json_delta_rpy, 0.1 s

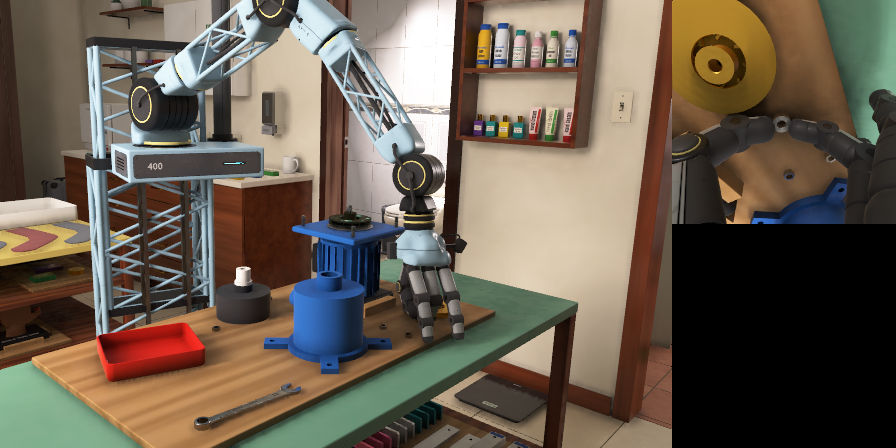R 801 280 820, 12 -2 -99, 97 -21 12, 12, tips 0 -21 158, 30 96 176, 0 15 161, -30 95 176. Base. Camera 1687 -441 1240, -84 50 -21, 51 86 2

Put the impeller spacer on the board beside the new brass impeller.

{"arm": {"position": {"x": 0.0, "y": 0.1, "z": 2.4}, "grip": 0.09}}
